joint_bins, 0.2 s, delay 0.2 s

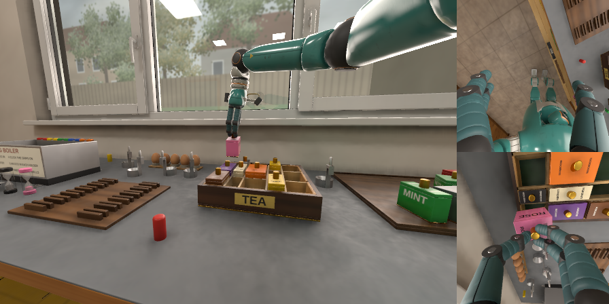R joints 93 86 -60 65 -85 89 64, 578 -520 176, 15 1 -99, -48 88 -7, 3, tips 0 -10 145, 12 12 146, -12 8 146. L joints 142 58 -76 75 -62 115 -34, 485 145 416, 0 0 -100, 0 -100 0, 126, tips 0 75 145, 12 -74 147, -12 -74 147. Torso joints 416. Base. Head -46 9. Camera 165 -67 205, 69 -71 -16, -72 -70 0

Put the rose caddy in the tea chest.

123 127 127 129 128 123 132 0 128 128 128 128 128 128 128 128 128 128 128 128 128 128 128 128 255 128 128 128 128 128 128 128 128 128 128 128 128 128 128 128
